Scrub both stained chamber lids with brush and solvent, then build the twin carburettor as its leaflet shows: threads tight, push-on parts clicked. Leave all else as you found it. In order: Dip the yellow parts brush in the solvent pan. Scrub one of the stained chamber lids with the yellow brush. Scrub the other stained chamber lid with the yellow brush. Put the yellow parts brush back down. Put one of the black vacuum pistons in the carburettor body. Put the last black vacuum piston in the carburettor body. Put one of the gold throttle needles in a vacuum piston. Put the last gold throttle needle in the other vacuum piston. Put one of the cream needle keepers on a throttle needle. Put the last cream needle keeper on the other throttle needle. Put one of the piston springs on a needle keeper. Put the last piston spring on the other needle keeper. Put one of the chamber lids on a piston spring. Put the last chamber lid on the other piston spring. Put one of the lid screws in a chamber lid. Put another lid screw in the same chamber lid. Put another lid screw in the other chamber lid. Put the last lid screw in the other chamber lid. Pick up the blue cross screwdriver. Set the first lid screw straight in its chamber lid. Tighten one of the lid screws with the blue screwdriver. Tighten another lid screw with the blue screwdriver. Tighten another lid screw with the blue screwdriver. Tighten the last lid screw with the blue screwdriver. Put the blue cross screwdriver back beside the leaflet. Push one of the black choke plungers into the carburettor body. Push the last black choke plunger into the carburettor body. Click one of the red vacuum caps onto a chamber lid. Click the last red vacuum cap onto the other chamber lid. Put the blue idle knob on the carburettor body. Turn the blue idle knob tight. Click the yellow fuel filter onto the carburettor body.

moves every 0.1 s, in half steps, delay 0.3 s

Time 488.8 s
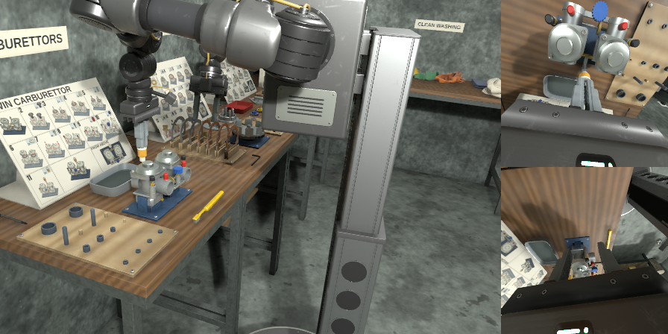C524 R472598560492594467598500478049e500520638 L434606516500600500464500407004e432511460

hold
L500506500
L500514500
L500518500
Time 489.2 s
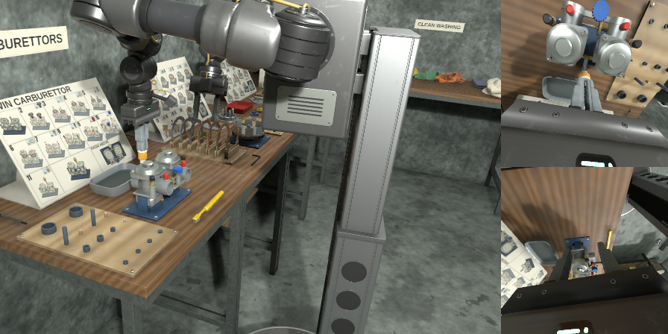C524 R472598560492594467598500478049e500520638 L434607515500600500464500407004e432512460

L500520500
L500522500
hold
hold
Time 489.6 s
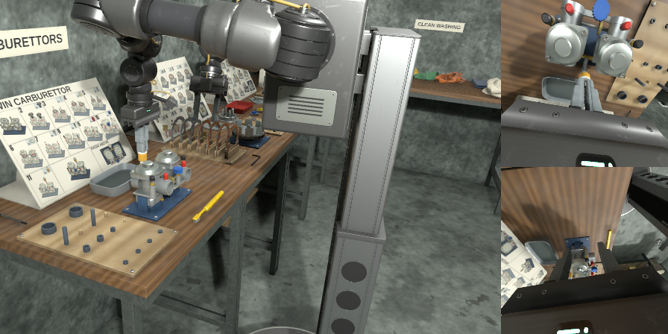C524 R472598560492594467598500478049e500520638 L434608515500600500464500407004e432513461

L500508500
L500496500
L500494500
hold
